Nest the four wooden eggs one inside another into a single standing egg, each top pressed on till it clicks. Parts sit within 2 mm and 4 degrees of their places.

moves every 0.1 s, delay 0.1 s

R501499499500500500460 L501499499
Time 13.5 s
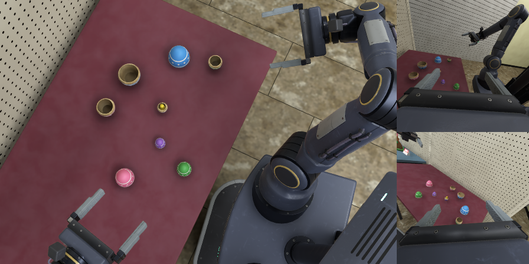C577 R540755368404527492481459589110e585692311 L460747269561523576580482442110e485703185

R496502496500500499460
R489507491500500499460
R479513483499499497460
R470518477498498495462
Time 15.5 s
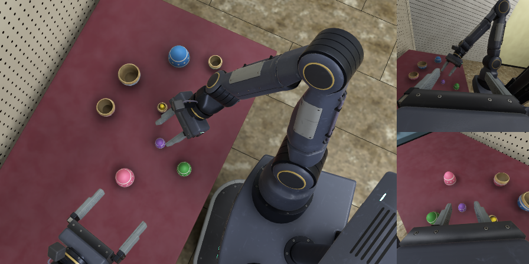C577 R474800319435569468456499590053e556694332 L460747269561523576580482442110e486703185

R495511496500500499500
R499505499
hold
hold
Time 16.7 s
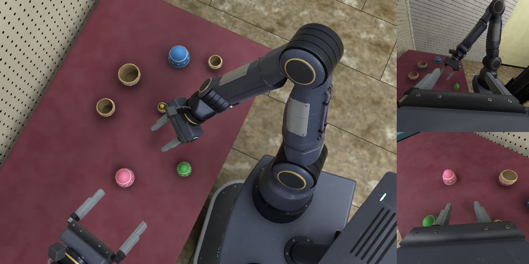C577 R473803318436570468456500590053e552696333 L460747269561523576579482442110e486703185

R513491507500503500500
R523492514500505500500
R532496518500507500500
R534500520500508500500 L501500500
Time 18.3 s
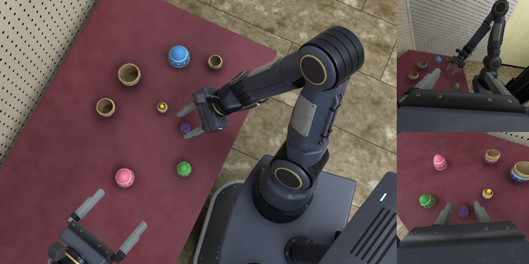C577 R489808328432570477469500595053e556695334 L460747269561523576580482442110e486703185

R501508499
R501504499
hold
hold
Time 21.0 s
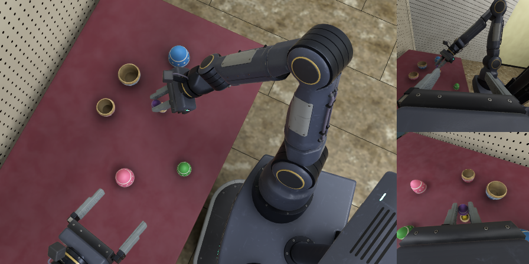C577 R469799342430570488483500599025e555695333 L460747269561523576580482442110e486703185

hold
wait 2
R505502500
R509505501500501501500
R510507501
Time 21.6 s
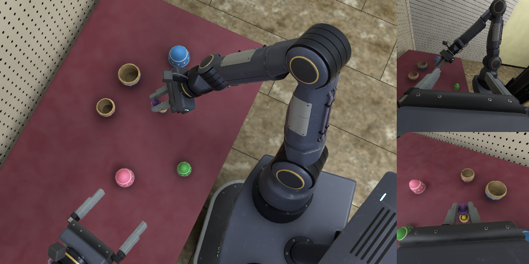C577 R470800342429570488483500599025e555695333 L460747269561523576579482442110e486703185

R508509501
R505510500
R503511500
R501508499
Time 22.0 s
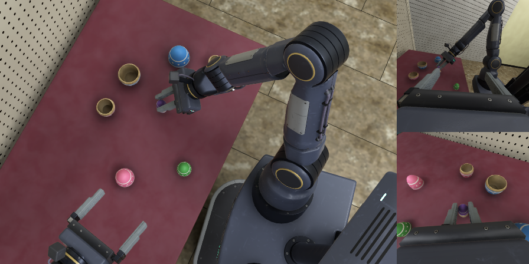C577 R473804342429569488484500599025e552697335 L460747269561523576580482442110e486703185

R501506499
R501504499
R501503500
R500502500
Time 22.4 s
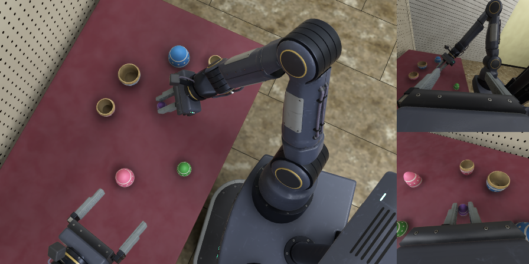C577 R473807342429569488484500599025e550697337 L460747269561523576580482442110e486703185

hold
hold
R501503499
R501505499
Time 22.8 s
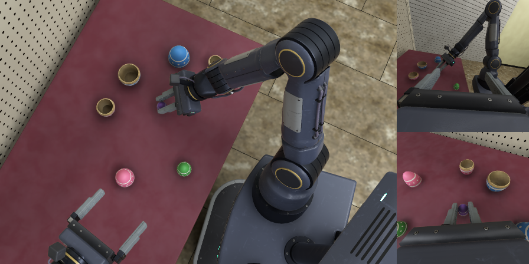C577 R473807342429569488484500599025e550698337 L460747269561523576579482442110e486703185

R501506499
R501507500
hold
hold
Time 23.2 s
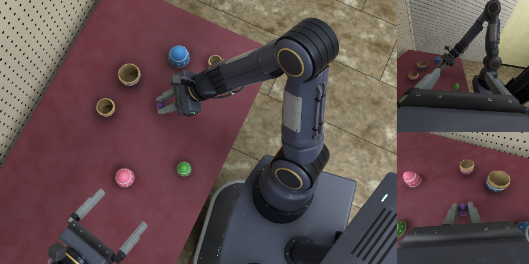C577 R473807342428568488484500599025e550698338 L461747269561523576580482442110e485703185

R501501500
R501493500
R501482499
R501474499
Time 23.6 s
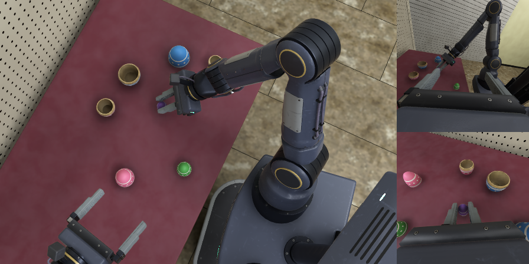C577 R472804342429569488484500599025e553696335 L460747269561523576579482442110e486703185

R501481499
hold
hold
hold
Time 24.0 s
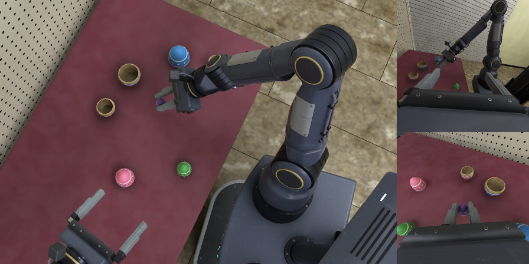C577 R472800342429569488484500599025e557695333 L460747269561523576579482442110e486703185

R501499500
R501498500
R505493503500501500500
R510486508500503500500
R521483518500508500500
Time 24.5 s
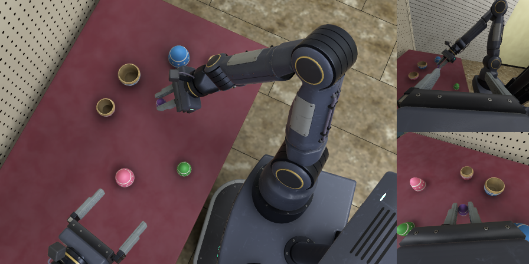C577 R474798343429569489485500599025e560694331 L460747269561523576579482442110e486703185

R532486529500512500500
R540492536500515500500
R544496540500518500500
R546499542500520499500
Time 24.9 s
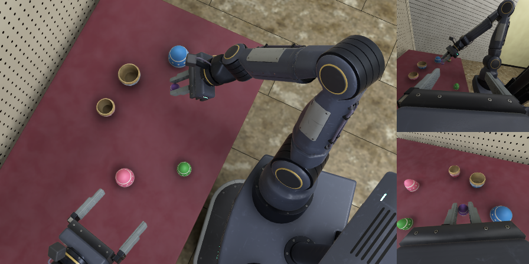C577 R487793355428569502503500600025e571692324 L460747269561523576579482442110e486703185

R545501541500519499500
R540503536500516500500
R535505532500513500500
R525508522500508500500
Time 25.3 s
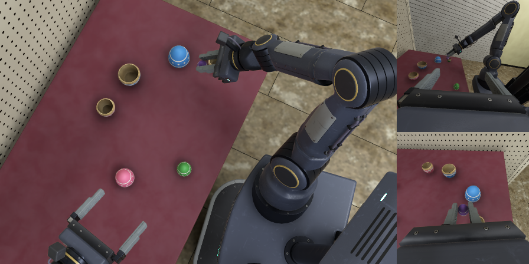C577 R504794371431569519528501596025e574692321 L460747269561523576579482442110e486703185

R516509513500505500500
R509507507
R504502502501501499500
hold
